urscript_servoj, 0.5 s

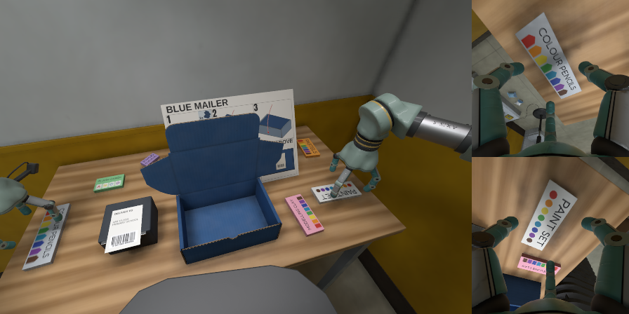R joints 91 63 -95 100 -123 104 -1, 475 -390 850, 0 0 -100, -100 -8 0, 109, tips 0 -64 147, 54 31 147, -53 31 147. L joints 98 73 -105 95 -119 99 -87, 445 484 845, 0 0 -100, 20 -98 0, 96, tips 0 58 147, 47 -27 147, -47 -27 147. Torso joints 282. Base. Camera 108 -9 1325, 74 -9 -67, -12 -99 0
servoj([1.5859, 1.1062, -1.6545, 1.7378, -2.1455, 1.8131, -0.0210]) # right
rq_move(59) # right
set_thumb([0.000, -0.064, 0.147]) # right
set_index([0.054, 0.031, 0.147]) # right
set_middle([-0.053, 0.031, 0.147]) # right
servoj([1.7101, 1.2749, -1.8280, 1.6572, -2.0711, 1.7320, -1.5253]) # left
rq_move(84) # left
set_thumb([0.000, 0.058, 0.147]) # left
set_index([0.047, -0.027, 0.147]) # left
set_middle([-0.047, -0.027, 0.147]) # left
set_torso([0.282])
set_base([0.000, 0.000, 0.0000])

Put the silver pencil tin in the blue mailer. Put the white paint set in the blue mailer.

servoj([1.5708, 1.1067, -1.6536, 1.7364, -2.1472, 1.7970, -0.0144]) # right
rq_move(79) # right
set_thumb([0.000, -0.059, 0.147]) # right
set_index([0.047, 0.026, 0.147]) # right
set_middle([-0.046, 0.026, 0.147]) # right
servoj([1.7031, 1.2777, -1.8281, 1.6575, -2.0711, 1.7221, -1.5216]) # left
rq_move(73) # left
set_index([0.051, -0.030, 0.147]) # left
set_middle([-0.050, -0.030, 0.147]) # left
